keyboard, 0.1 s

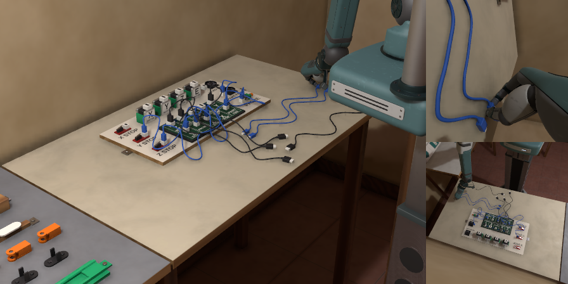R 345 853 1912, 39 80 46, -75 -1 66, 0, tips 15 36 124, 16 59 126, 6 44 72. Base. Camera 867, 0 49 87, 100 1 0

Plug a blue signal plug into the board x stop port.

> middle 0 0 -1
